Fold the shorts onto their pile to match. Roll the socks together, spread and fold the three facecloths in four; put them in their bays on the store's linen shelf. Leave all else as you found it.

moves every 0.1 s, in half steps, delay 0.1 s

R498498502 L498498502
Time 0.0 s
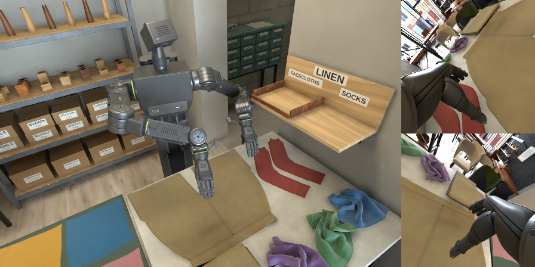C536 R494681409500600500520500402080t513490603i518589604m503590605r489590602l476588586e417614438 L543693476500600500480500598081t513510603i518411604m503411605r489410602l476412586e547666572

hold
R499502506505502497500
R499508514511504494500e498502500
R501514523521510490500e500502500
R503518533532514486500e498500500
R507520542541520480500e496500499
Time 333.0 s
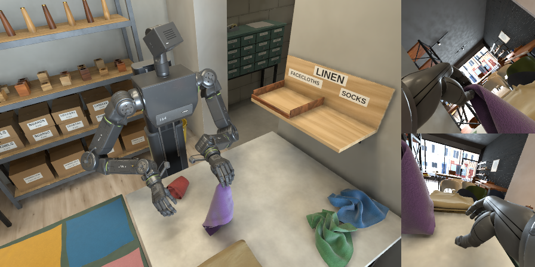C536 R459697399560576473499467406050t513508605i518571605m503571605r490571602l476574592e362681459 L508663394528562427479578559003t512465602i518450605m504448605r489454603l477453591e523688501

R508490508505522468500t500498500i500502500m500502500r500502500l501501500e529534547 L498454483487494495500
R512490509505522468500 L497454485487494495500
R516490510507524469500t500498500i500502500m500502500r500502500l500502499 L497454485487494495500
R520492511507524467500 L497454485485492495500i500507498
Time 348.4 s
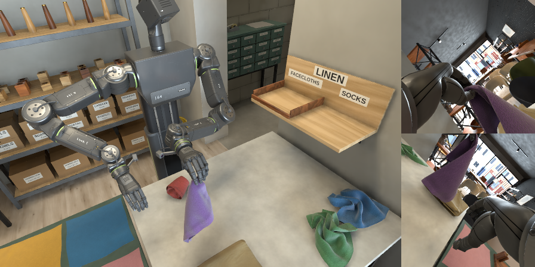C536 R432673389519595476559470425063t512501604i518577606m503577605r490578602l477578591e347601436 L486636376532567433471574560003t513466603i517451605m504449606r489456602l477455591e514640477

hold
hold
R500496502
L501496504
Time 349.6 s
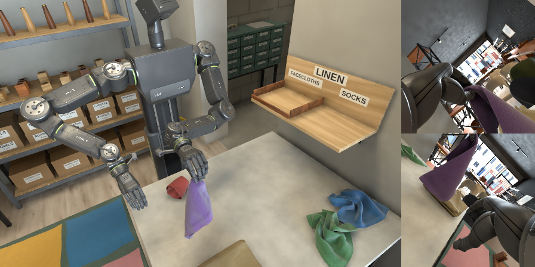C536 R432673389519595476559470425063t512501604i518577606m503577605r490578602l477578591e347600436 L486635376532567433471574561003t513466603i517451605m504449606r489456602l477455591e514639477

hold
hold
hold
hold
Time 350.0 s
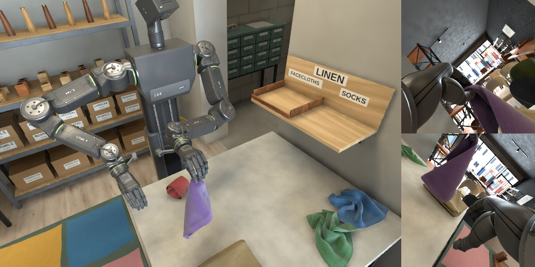C536 R432673389519595476559470425063t512501604i518577606m503577605r490578602l477578591e347600436 L486635376532567433471574561003t513466603i517451605m504449606r489456602l477455591e514639477

hold
hold
hold
hold
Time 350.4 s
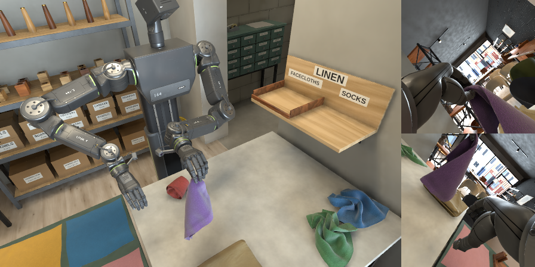C536 R432673389519595476559470425063t512501604i518577606m503577605r490578602l477578591e347600436 L486635376532567433471574561003t513466603i517451605m504449606r489456602l477455591e514639477

hold
hold
hold
hold
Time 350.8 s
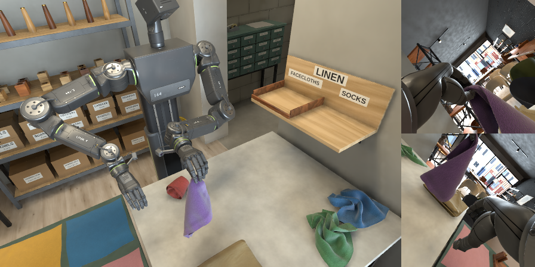C536 R432673389519595476559470425063t512501604i518577606m503577605r490578602l477578591e347600436 L486635376532567433471574561003t513466603i517451605m504449606r489456602l477455591e514639477

hold
hold
hold
hold
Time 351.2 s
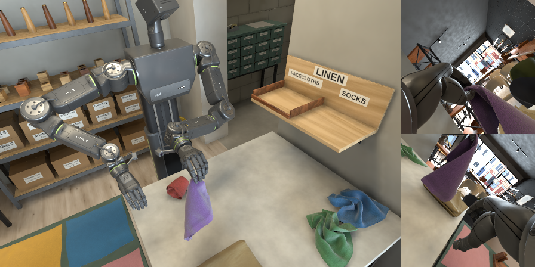C536 R432673389519595476559470425063t512501604i518577606m503577605r490578602l477578591e347600436 L486635376532567433471574561003t513466603i517451605m504449606r489456602l477455591e514639477

hold
hold
hold
hold
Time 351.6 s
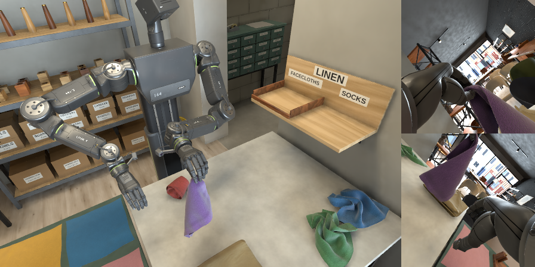C536 R432673389519595476559470425063t512501604i518577606m503577605r490578602l477578591e347600436 L486635376532567433471574561003t513466603i517451605m504449606r489456602l477455591e514639477

hold
hold
hold
hold
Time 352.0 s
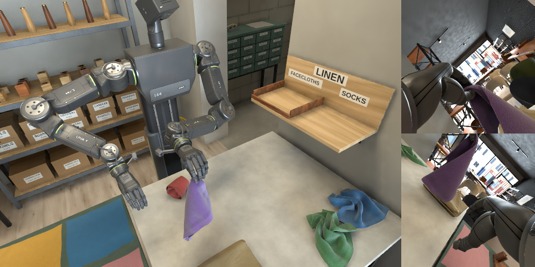C536 R432673389519595476559470425063t512501604i518577606m503577605r490578602l477578591e347600436 L486635376532567433471574561003t513466603i517451605m504449606r489456602l477455591e514639477

hold
hold
hold
hold
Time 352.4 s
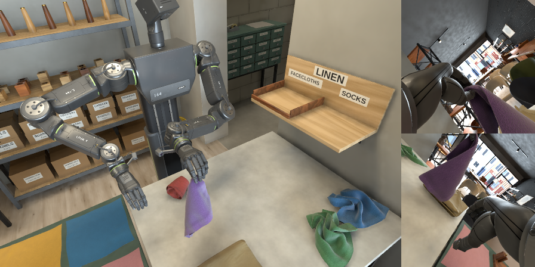C536 R432673389519595476559470425063t512501604i518577606m503577605r490578602l477578591e347600436 L486635376532567433471574561003t513466603i517451605m504449606r489456602l477455591e514639477

hold
hold
hold
hold
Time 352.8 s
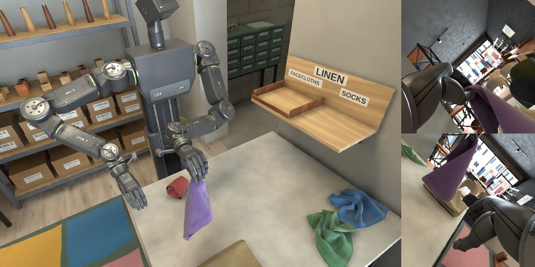C536 R432673389519595476559470425063t512501604i518577606m503577605r490578602l477578591e347600436 L486635376532567433471574561003t513466603i517451605m504449606r489456602l477455591e514639477

hold
hold
hold
hold
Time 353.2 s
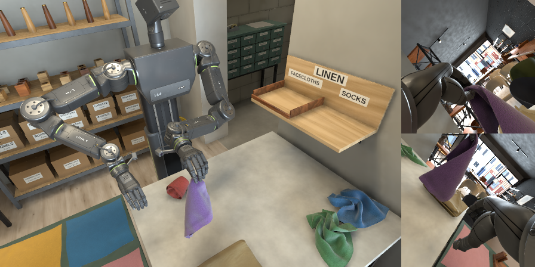C536 R432673389519595476559470425063t512501604i518577606m503577605r490578602l477578591e347600436 L486635376532567433471574561003t513466603i517451605m504449606r489456602l477455591e514639477

hold
hold
hold
hold
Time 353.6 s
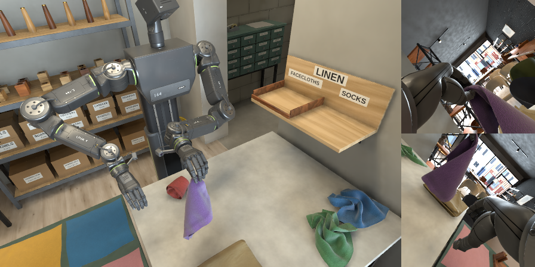C536 R432673389519595476559470425063t512501604i518577606m503577605r490578602l477578591e347600436 L486635376532567433471574560003t513466603i517451605m504449606r489456602l477455591e514639477

hold
hold
hold
hold
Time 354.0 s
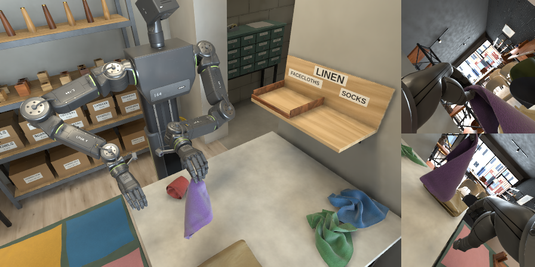C536 R432673389519595476559470425063t512501604i518577606m503577605r490578602l477578591e347600436 L486635376532567433471574561003t513466603i517451605m504449606r489456602l477455591e514639477

hold
hold
hold
hold
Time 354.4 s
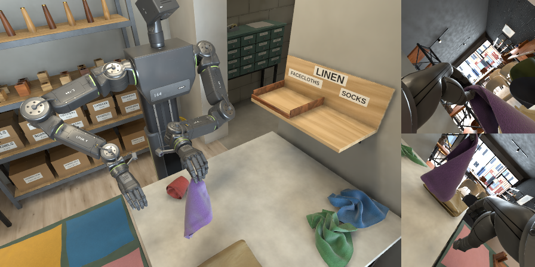C536 R432673389519595476559470425063t512501604i518577606m503577605r490578602l477578591e347600436 L486635376532567433471574561003t513466603i517451605m504449606r489456602l477455591e514639477

hold
hold
hold
hold
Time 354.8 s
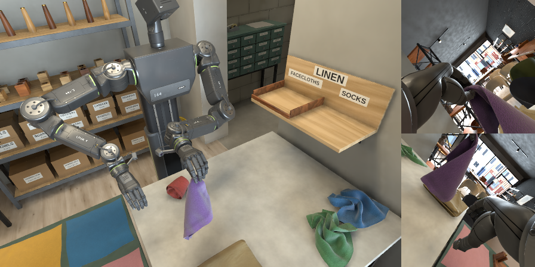C536 R432673389519595476559470425063t512501604i518577606m503577605r490578602l477578591e347600436 L486635376532567433471574561003t513466603i517451605m504449606r489456602l477455591e514639477

hold
R503502505499506494500
R507506508501512486500
R512510511500518480500
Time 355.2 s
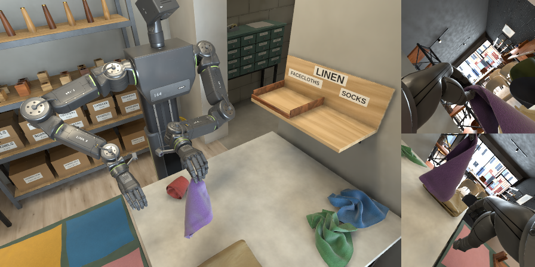C536 R433673389521595476557468424063t512501604i518577606m503577605r490578602l477578591e348601435 L486635376532567433471574561003t513466603i517451605m504449606r489456602l477455591e514639477

R515512514502524474500
R517514514502526472500
R521514517503528470500i500501500m500501500l500502499
R521514517503528468500
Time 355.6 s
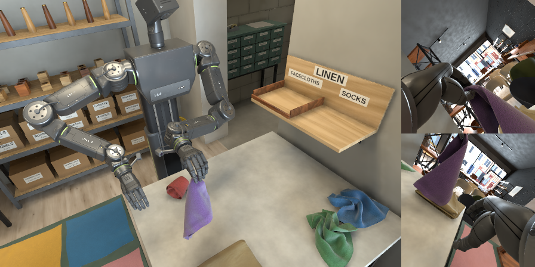C536 R435675390530592474543463418063t512501604i518577606m503577605r490578602l477578591e349603435 L486635376532567433471574561003t513466603i517451605m504449606r489456602l477455591e514639477

R523514517503530468500
R523514515503530468500
R525512516503530470500t500499500r500501500
R525512516503530470500
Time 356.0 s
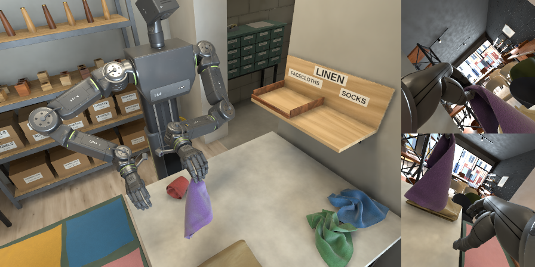C536 R439677393542585469519458411064t512501604i518578606m503578605r490578602l477578591e353610433 L486635376532567433471574561003t513466603i517451605m504449606r489456602l477455591e514639477

R525512518503528470500
R527510516503528470500
R527508516501528469500
R529508517503530470500
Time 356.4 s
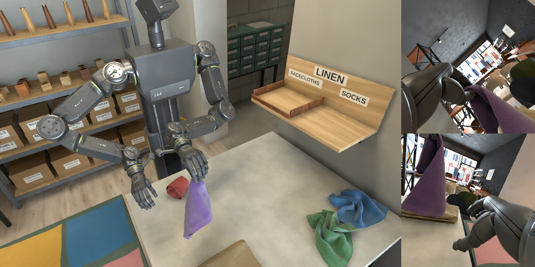C536 R443679394550579464501458409065t512500604i518578606m503578605r490579602l477578591e356615432 L486635376532567433471574561003t513466603i517451605m504449606r489456602l477455591e514639477

R529506517503530470500
R531504517503530470500e533558507
R531502515503528470500e531562515
R531504517503528470500e532568523
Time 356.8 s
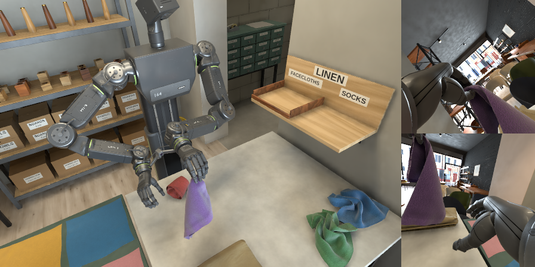C536 R449680397557570456476462411065t512500604i518578606m503578605r490579602l477578591e363626432 L486635376532567433471574561003t513466603i517451605m504449606r489456602l477455591e514639477

R533502516503528470500e532572530
R537502516503530470500e533582546
R537500516503530470500e535594565
R537502516503530470500e537598582
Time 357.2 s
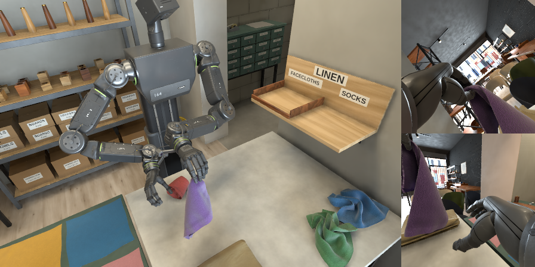C536 R455680398560561448457469415065t512500604i518578606m503578605r490579602l477578591e368639438 L486635376532567433471574561003t513466603i517451605m504449606r489456602l477455591e514639477

R537502516501530469500e543596591
R537502516501530469500e554590592
R539502517501530469500e562582591
R541502517503530470500e569574587
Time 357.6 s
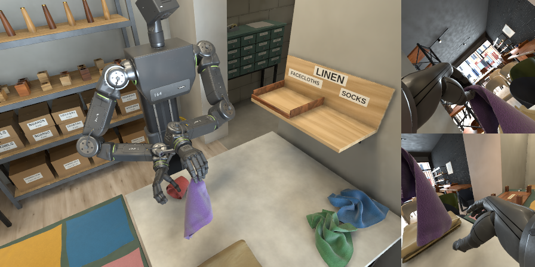C536 R460680400560552440441478422065t512500604i518578606m503578605r490579602l477578591e373650449 L486635376532567433471574560003t513466603i517451605m504449606r489456602l477455591e514639477

R544500516503530468500e576564582
R544500516503530468500e583554580
R544500516503528470500e584544574
R537502516501524476500e577532562
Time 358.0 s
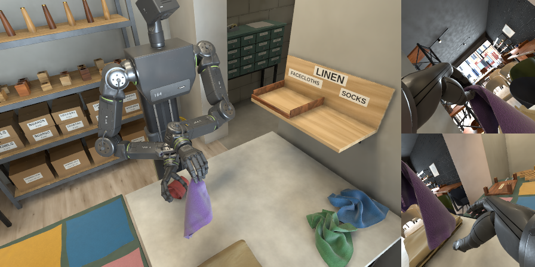C536 R467680402557542430425493434065t512500604i518578606m503578605r490579602l477578591e388663466 L486635376532567433471574560003t513466603i517451605m504449606r489456602l477455591e514639477

R530500513500518482500e561522548
R521500509501512488500
hold
R503498505
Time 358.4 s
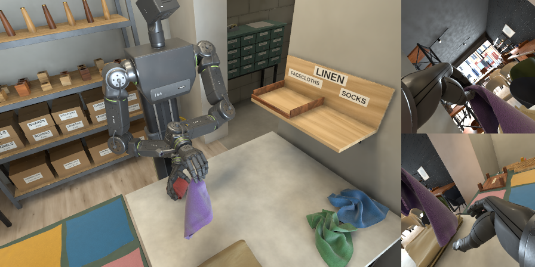C536 R472680403555538425419500441065t512500604i518578606m503578605r490579602l477578591e396666472 L486635376532567433471574560003t513466603i517451605m504449606r489456602l477455591e514639477

hold
hold
R500498502
L502498502500502498500
L504498501504504493500e513488495
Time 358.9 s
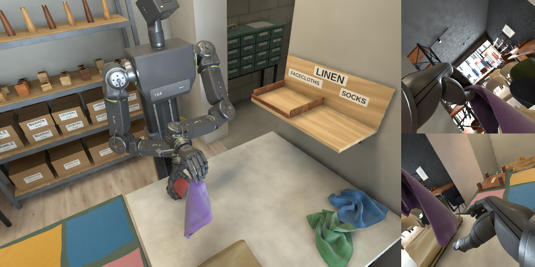C536 R471680403555538425419500441065t512500604i518578606m503578605r490579602l477578591e396666472 L486635376532567433471574560003t513466603i517451605m504449606r489456602l477455591e514639477

L507496497507508485500e527476490
L509496496511512478500e540464484
L512496492512514472500e543460483
L514496493513516470500e540462486
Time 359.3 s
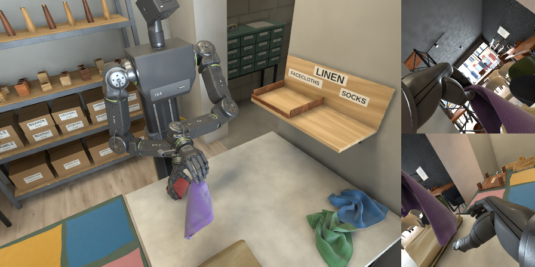C536 R471680403555538425419500441065t512500604i518578606m503578605r490579602l477578591e396666472 L487635375535567434482574565003t513466603i517451606m504449606r489456602l477455591e519634475

L514496493515516470500
L514496493515516470500i500507497
L512494492515516470500
L512496492515516469500
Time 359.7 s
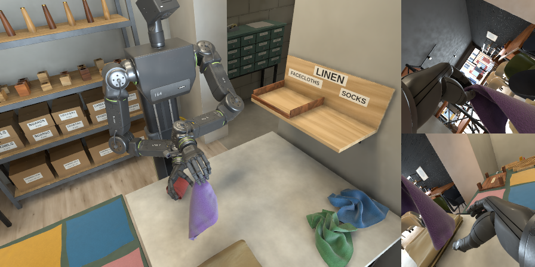C536 R471680403555538425419500441065t512500604i518578606m503578605r490579602l477578591e396666472 L490635373541566436501570572003t513466603i518451605m504449606r489456602l477455591e524630474

L512496492513516468500
L512496492513516470500
L514496493513516470500
L514496493515516470500
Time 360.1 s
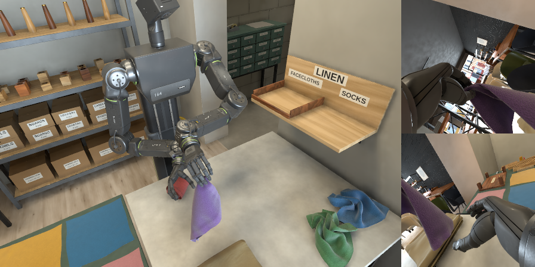C536 R471680403555538425419500441065t512500604i518578606m503578605r490579602l477578591e396666472 L492634371546563437519562576003t514466603i518451605m504450606r489456602l477455591e527626473

L514494493515516470500
L514494493515516470500
L514496493515516470500e522462493
L514496493513516470500
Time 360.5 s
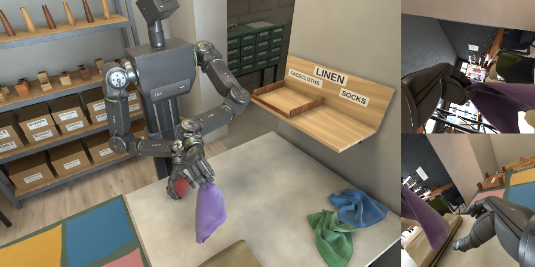C536 R471680403555538425419500441065t512500604i518578606m503578605r490579602l477578591e396666472 L494634370551560438535551578003t514466603i518451605m504450605r489456602l477455591e531621472

L512496492515516469500
L512496492515516469500
L512494492515516470500
L513496495513516470500
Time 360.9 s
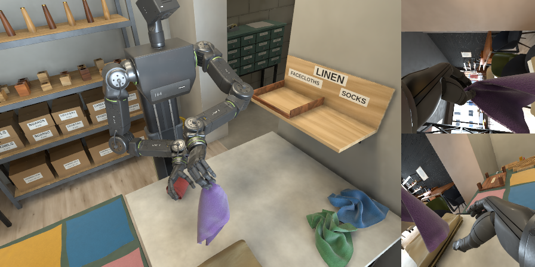C536 R471680403555538425419500441065t512500604i518578606m503578605r490579602l477578591e396666472 L496633368555556438548539578003t515466603i518451605m504450605r489456602l477455591e533616471

L511496494512516474500
L509496496511512478500
L507498497507508485500
L504496501504504491500
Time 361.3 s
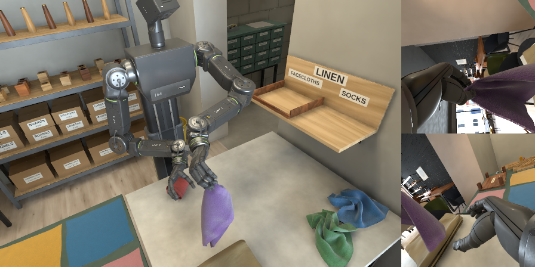C536 R471680403555538425419500441065t512500604i518578606m503578605r490579602l477578591e396666472 L498633367558551437559526576002t515466603i518451605m504450605r489456602l477455591e535611470

hold
hold
hold
hold
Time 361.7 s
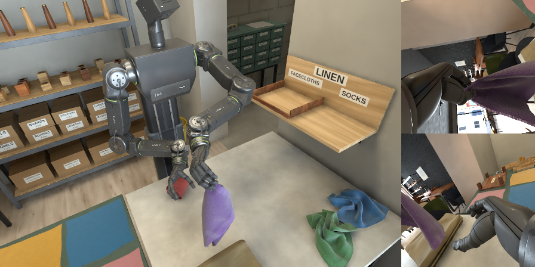C536 R471680403555538425419500441065t512500604i518578606m503578605r490579602l477578591e396666472 L498633367559551437561524576002t515466603i518451605m504451605r489456602l477455591e535610470

hold
hold
L497498503
hold
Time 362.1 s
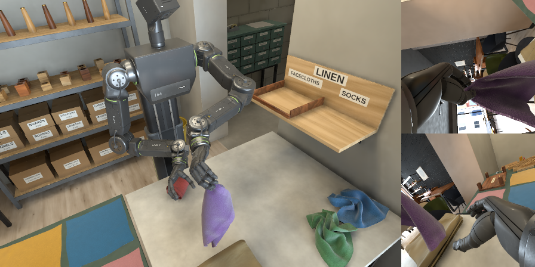C536 R471680403555538425419500441065t512500604i518578606m503578605r490579602l477578591e396666472 L498633367559551437560524576002t515466603i518451605m504451605r489456602l477455591e535610470

hold
hold
hold
hold
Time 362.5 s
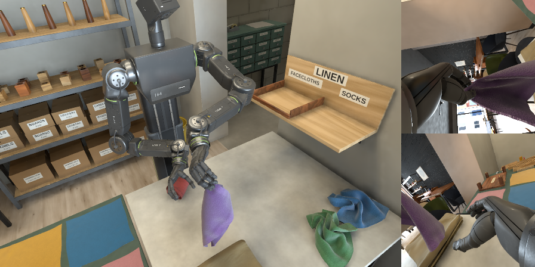C536 R471680403555538425419500441065t512500604i518578606m503578605r490579602l477578591e396666472 L498633367559551437560524576002t515466603i518451605m504451605r489456602l477455591e535610470

hold
hold
L500498502
hold
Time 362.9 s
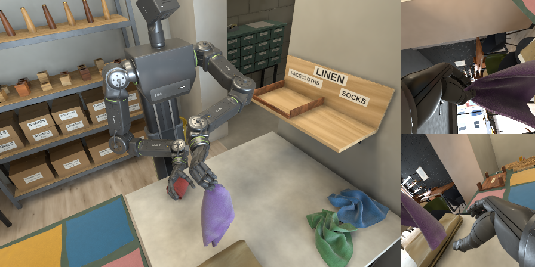C536 R471680403555538425419500441065t512500604i518578606m503578605r490579602l477578591e396666472 L498633367559551437560524576002t515466603i518451605m504451605r489456602l477455591e535610470

hold
hold
hold
hold
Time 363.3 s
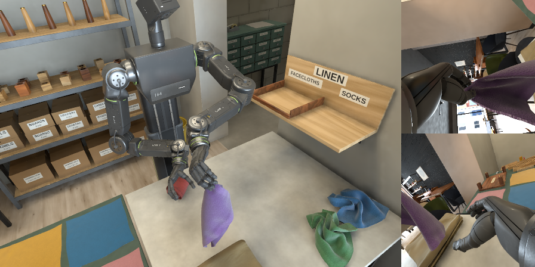C536 R471680403555538425419500441065t512500604i518578606m503578605r490579602l477578591e396666472 L498633367559551437560524576002t515466603i518451605m504451605r489456602l477455591e535610470

hold
hold
hold
hold
R515500497t500501500r500499500l499502499e519504506
